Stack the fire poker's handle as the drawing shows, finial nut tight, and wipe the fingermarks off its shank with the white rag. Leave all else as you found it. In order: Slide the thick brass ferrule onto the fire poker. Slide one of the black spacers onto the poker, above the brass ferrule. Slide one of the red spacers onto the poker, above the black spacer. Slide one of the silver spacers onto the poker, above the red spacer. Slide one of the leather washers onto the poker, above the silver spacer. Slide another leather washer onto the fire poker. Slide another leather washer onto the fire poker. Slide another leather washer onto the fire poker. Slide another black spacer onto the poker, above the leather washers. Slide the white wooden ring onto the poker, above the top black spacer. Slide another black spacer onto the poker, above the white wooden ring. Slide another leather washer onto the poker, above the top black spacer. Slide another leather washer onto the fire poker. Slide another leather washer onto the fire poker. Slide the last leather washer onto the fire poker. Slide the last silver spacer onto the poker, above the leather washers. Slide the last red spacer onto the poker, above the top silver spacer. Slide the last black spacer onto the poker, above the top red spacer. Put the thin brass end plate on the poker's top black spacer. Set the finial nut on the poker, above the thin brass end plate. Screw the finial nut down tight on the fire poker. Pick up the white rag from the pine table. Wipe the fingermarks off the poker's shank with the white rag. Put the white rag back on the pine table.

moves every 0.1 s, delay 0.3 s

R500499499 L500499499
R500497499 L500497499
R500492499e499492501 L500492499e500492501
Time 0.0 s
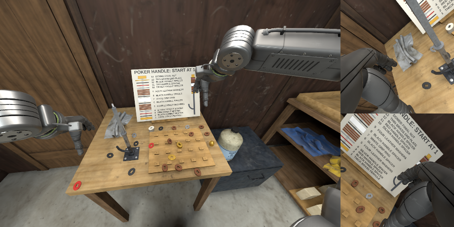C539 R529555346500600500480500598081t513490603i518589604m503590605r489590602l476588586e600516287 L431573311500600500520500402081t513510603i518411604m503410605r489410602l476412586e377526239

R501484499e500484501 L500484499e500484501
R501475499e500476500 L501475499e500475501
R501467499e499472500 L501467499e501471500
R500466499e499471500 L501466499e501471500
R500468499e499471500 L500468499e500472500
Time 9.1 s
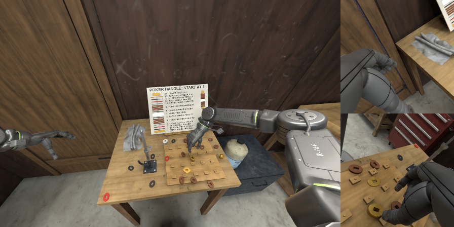C539 R532632339504599485412496452024t512514605i513564605m505537563r492534556l482533550e593560308 L385604325534594498494500400081t513510603i518411604m503410605r489410602l476412586e371550230

hold
hold
R501500499
hold
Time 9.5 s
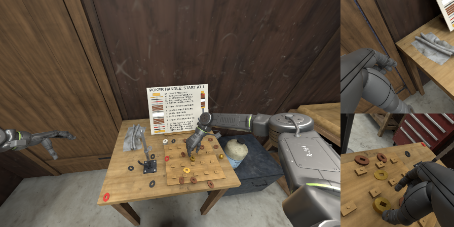C539 R532639338504599486414496449024t512514605i513564605m505537563r492534556l482533550e591564309 L385605325534594498494500400081t513510603i518411604m503410605r489410602l476412586e370550230

hold
hold
hold
R501499500 L502499498
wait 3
R500502499500499500500
R500505498
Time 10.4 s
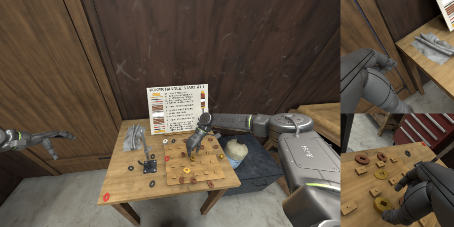C539 R532640339504599486414497449024t512514605i513564605m505537563r492534556l482533550e591564309 L385605325534594498494500400081t513510603i518411604m503410605r489410602l476412586e370550230

R500510497
R500515497501499500500
R500519496
R500520496
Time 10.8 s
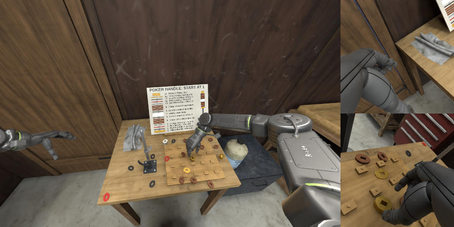C539 R532640339505599486415497448024t512514605i513564605m505537563r492534556l482533550e590564309 L385604325534594498494500400081t513510603i518411604m503410605r489410602l476412586e370550230

R501517496
R501513497
R501509498
hold
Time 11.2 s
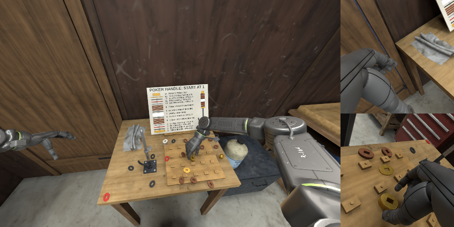C539 R532646338505599487415497447024t512514605i513564605m505537563r492534556l482533550e589567309 L385605325534594498494500400081t513510603i518411604m503410605r489410602l476412586e370550230

hold
R501502499
Rt500501499
hold
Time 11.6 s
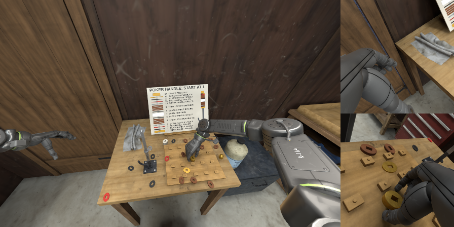C539 R532649337505599487415497447024t512514605i513564605m505537563r492534556l482533550e588569309 L385604325534594498494500400081t513510603i518411604m503410605r489410602l476412586e371550230

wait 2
Rt500502500i500498500
Rt500504500i500496500
hold
Ri500496500
Rt500504500i500496500
Ri499496500
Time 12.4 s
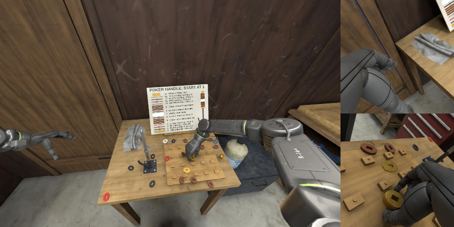C539 R532649338505599487415498447023t513514604i513562605m505537563r492534556l482533550e588569309 L385605325534594498494500400081t513510603i518411604m503410605r489410602l476412586e370550230

Rt500500501i499496500
Ri500496500
Ri500495500
Ri500495500
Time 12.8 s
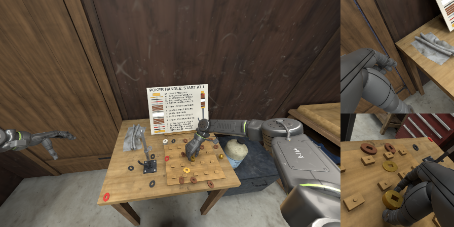C539 R532649338505599487415498447020t513515604i513558605m505537563r492534556l482533550e588569309 L385605325534594498494500400081t513510603i518411604m503410605r489410602l476412586e370550230

Ri500495500
Ri501495500
Ri501495500
Rt500504499i500498499
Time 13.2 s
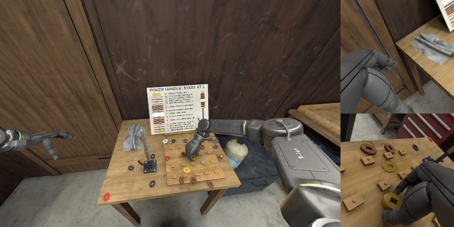C539 R532649338505599487415498447018t513514605i513553605m505537563r492534556l482533550e588569309 L385605325534594498494500400081t513510603i518411604m503410605r489410602l476412586e371550230

Rt501510498i501493497m500500498r500500499l500500499
Rt501515497i502489496m500500497r500500497l501500498
Rt501517497i502488496
R500498498m500500497l501500498e498497502
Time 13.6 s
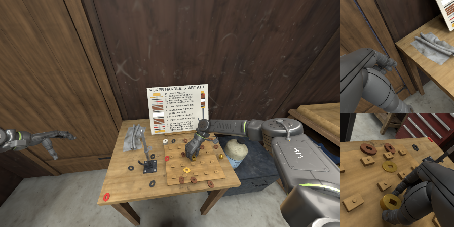C539 R532649338505599487415498447017t513514605i513550605m505537563r492534556l482533550e588569309 L385605325534594498494500400081t513510603i518411604m503410605r489410602l476412586e371550230

R500495498r500500498l501500498
R499488498499502500500m500500497r500500498
R498481499499504500500t501511498i501491497r500500498l500500498
R496474498500509501500t501507499i501494498m500500497r500500498l500500498
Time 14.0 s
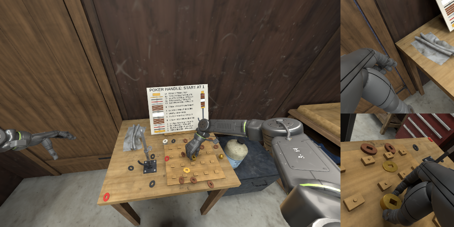C539 R532649337505599487415498447015t513516604i513549605m505537559r492534553l483533548e588569309 L385604325534594498494500400081t513510603i518411604m503410605r489410602l476412586e370550230

R493469498500513501500
R491466497500518500500t501509499i501493498m500500498r500501499l500501499
R489465497500522500500t501510499i502491497r500501499l500501499e518479490
R488465496500524500500t501512498i502489496m500501498r500501498l500501499e518478489
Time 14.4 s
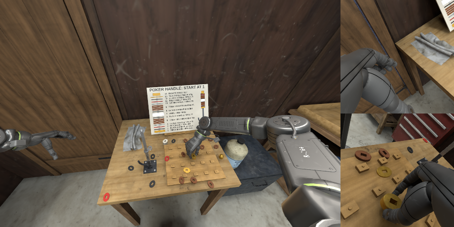C539 R531643337504599487412497452015t513516604i513550605m505537556r492533550l482533546e590566308 L385604325534594498494500400081t513510603i518411604m503410605r489410602l476412586e371550230

R487465496500525501500t501513498i502488496l500501498e517478489
R487464496500525501500t501514497i502487495
R487465496500525501500t501515497m500500499r499501499
R487465496500525500500
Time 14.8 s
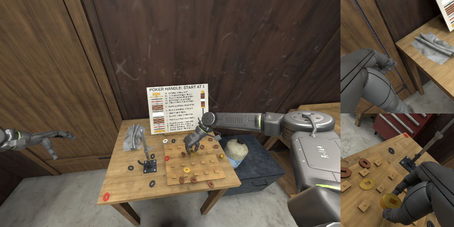C539 R527632336501599486403498474015t513516605i514550605m505538554r492534549l482534544e596559305 L385604325534594498494500400081t513510603i518411604m503410605r489410602l476412586e370549230

R487465496500525500500i501486495
R487465496500525500500r500501499
R487465496500525501500
R487465496500525501500
